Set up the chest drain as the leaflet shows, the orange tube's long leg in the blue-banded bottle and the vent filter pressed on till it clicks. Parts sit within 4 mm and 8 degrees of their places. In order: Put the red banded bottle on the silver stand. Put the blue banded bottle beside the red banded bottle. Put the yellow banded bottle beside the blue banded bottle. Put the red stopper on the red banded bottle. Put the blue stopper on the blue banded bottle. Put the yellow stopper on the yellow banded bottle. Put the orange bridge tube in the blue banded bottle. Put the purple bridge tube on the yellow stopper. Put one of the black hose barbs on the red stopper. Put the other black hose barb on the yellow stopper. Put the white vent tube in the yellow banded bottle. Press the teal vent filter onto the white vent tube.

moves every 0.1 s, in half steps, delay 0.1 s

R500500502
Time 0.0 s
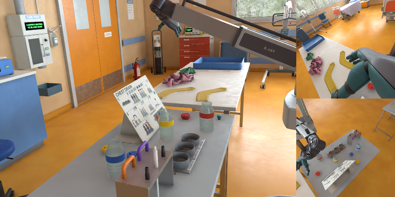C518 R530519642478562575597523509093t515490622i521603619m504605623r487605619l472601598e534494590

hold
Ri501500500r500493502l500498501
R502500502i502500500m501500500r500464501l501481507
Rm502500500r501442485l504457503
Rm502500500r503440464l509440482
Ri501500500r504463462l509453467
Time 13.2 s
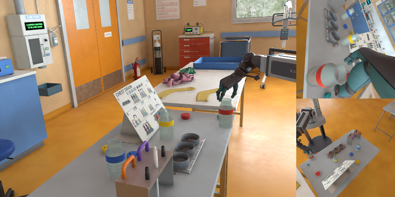C518 R600610582487595529408499462071t515504622i524590622m506590623r491531578l481532571e638560558

R500522500
R500508500
hold
R498500502
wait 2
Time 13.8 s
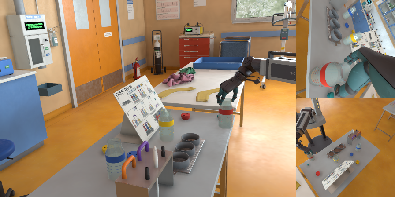C518 R600614582488595529408500462071t515504622i524590622m506590623r491531578l481532571e638564558

hold
R496500501
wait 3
Rt500503500i500493501m500496500
Rt500505500i500492501m500495500
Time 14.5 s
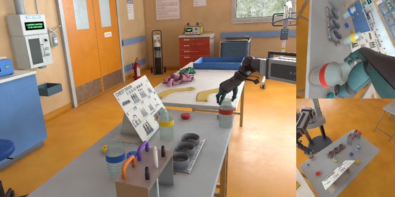C518 R599614582488595529408500462071t515504622i524590622m506590623r491531578l481532571e638564558

Rm500495500
Rt500503500m500495500
Rt500502500m500495500
Rt500502500m500495500
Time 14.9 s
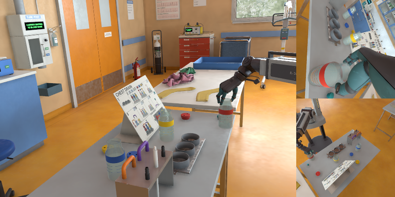C518 R599614582488595529408500462059t515509622i524583623m506585623r491531578l481532571e638564558

Rt500503500i500504500m500495500
Rt500504500m500495500
Ri500504500m500495500
Rt500505499i499500500m500498499l501500500
Rt501515497i499494500m500494498r500499496l501500497
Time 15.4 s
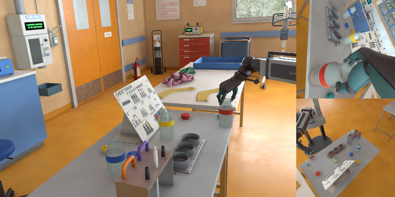C518 R599614582488595529408500462056t515512622i524587623m506579623r491531578l481532571e638564558

Rt501524495i499489500m500489497l502499496
R496492497t501523495i500490500m500486496r500499496
R493474493500498500500i500492500m500483496r500499496l502500496
R479460479500494500500r500499496l502499496
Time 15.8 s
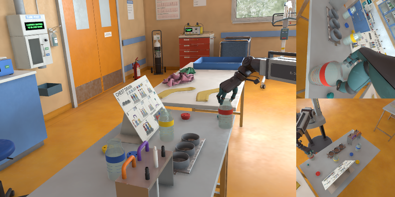C518 R599613582488595529408500462050t516516622i523581623m506580623r492530575l483531567e638564558

R458450459500490500500t500522495r500499496l501499496
R440450441500488500500r500499496l501499496
R431452431498486500500
R428458429498486500500r500499496l501500497
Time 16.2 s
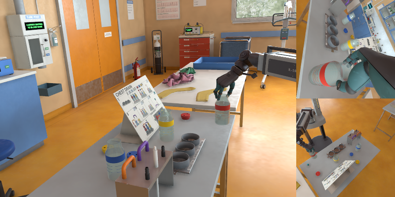C518 R591603574486595529410500456049t516515622i523581623m506579623r492529571l483530562e632556552

R426462426498486500500
R424464424498484500500r500499496
R426468424498484500500r500500496l500501499
R427472422498486502500
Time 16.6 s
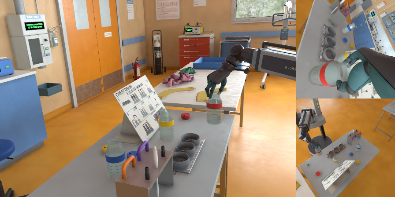C518 R576595558485595526415501447049t516515622i523581623m506579623r492528567l484530558e619549542

R425478418498486502500
R426484416498486502500
R428490414500486502500
R432496415500486502500
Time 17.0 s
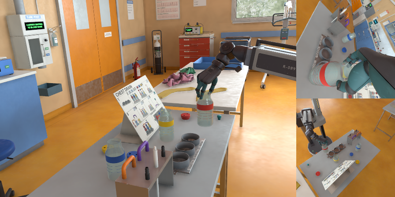C518 R561590540482595524421501439049t515515622i523581623m506579623r492528565l483531557e606545531

R434500413500486502500
R434502413499488504500
R434504411497488504500
R434510411498486502500
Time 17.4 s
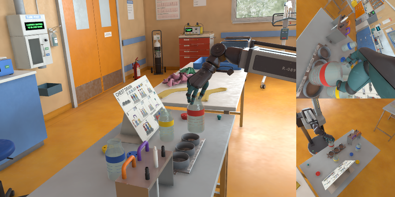C518 R547590522479595523427501431049t515515622i523581623m506579623r492528565l483531557e595545517

R434518413500486502500
R436530416500488502500
R441540420498488502500
R451542434498490502500
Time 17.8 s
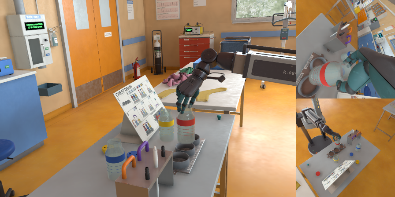C518 R533593503477595521434501425049t515515622i523581623m506579623r492528565l483531557e582547505

R464536454498492502500
R480524475
R491510491
R498502502500498500500
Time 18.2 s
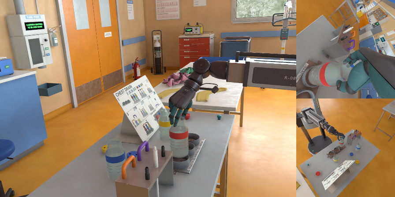C518 R525601491475595519438500421049t515515622i523581623m506579623r492528565l483531557e575553497

hold
R499500504
R501506506
R500516512
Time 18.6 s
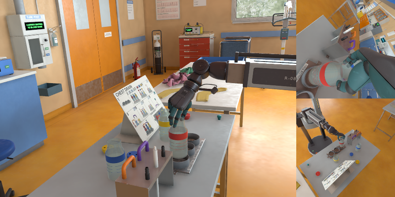C518 R525601491475595519439500421049t515515622i523581623m506579623r492528565l483531557e574554497

R500522514
R499520508
R499522504
R500526502
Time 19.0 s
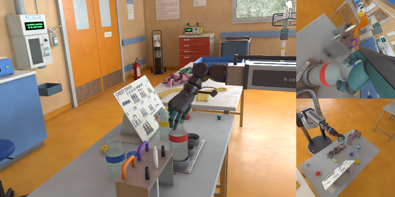C518 R524605493475595519439500421049t515515622i523581623m506579623r492528565l483531557e574557499

R502530502
R502528502
R500522502
R500510502
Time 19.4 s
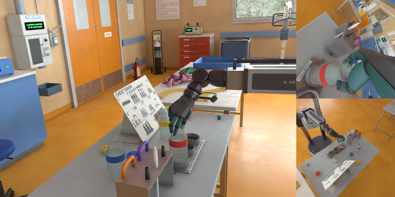C518 R525611493475595519439500421049t515515622i523581623m506579623r492528565l483531557e574562499

hold
hold
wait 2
R501500504
hold
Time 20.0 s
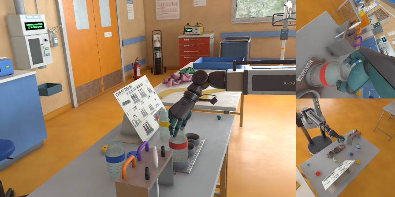C518 R525612493475595519439500421049t515515622i523581623m506579623r492528565l483531557e574563499

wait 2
Rt501511498i499497500m500492498l501500500
Rt501500500i500499500m500499500r500500499l501500500
Rt500499500i500501500m500501500r500500501l500500501
Rr500500501l500500501
Rt499500500i500501500m500501500r499500500
Rt500499500i500501500m500501500r500500499
Rt500495500i500506500m500505500r500501500
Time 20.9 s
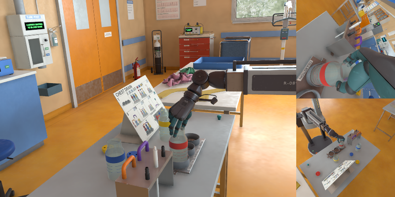C518 R525612493475595519439500421054t515513622i523583623m506582623r492528566l483531557e575563499

Rt500491500i500511499m500511500r500501505l500499504
Rt500490500i500511498m500511500r499501506l500501509
Rm500507500r500500506l500501506
Rm500502500r500500505l500501504
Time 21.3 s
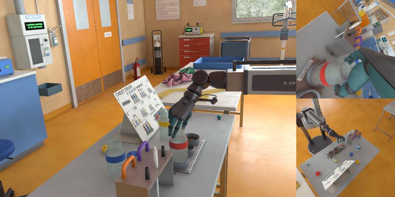C518 R525612493475595519439500421074t515504622i523594622m506592623r492529571l483531563e574563499

Ri501500500r500501503l500500502
R500488502i500499500r499501503l500500502
R500466502i500498501r499502503l499501506
R492452501
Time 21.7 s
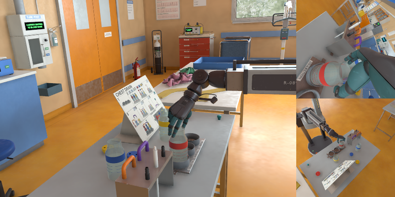C518 R525611493475595519439500421077t515502622i524594622m506593623r491530576l483531566e574562499

R476448496502500502500l500501502
R451450491l500501501
R424458483
R403468475502500502500
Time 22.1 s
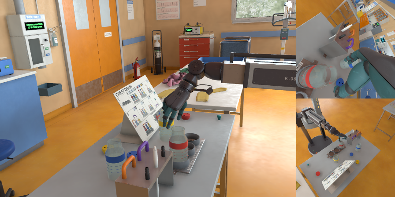C518 R518600491475595520439500421076t515502622i524593622m506593623r491531578l482532570e570554498

R393480472
R389490469
R391500470499500504500
R391506470
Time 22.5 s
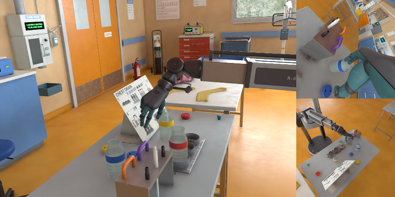C518 R495596485474594521439501421076t515502622i524593622m506593623r491531578l482532570e549549493

R391510470501500504500
R391518474501500504500
R398530477
R414534481501500504500
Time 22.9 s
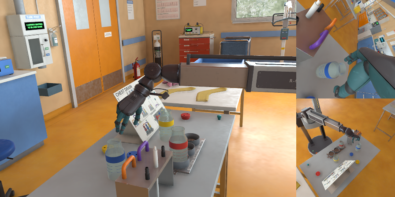C518 R472599478473594522439501421076t515502622i524593622m506593623r491531578l482532570e527551488

R435532488
R464524495
R486512498
hold
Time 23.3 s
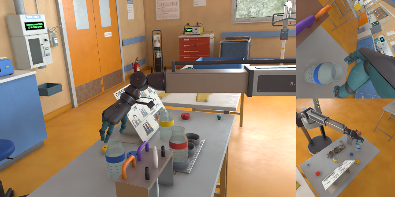C518 R460605476472593523439501421076t515502622i524593622m506593623r491531578l482532570e514557485

hold
hold
hold
R500518502t500502500i500498500m500498500
R500536502t500503500
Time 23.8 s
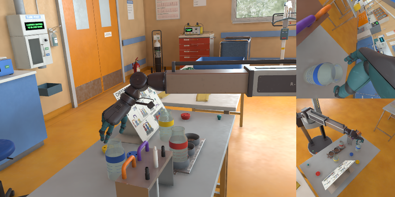C518 R460605475471593523439500421076t515502622i524593622m506593623r491531578l482532570e514557485

R500542502t500512500i500494501m500493500r500499497l501500499
R502538502t499500500i500499500m500499500r500500499l501500501
R502524502t500498500
Rt500496500i500502500r500500501
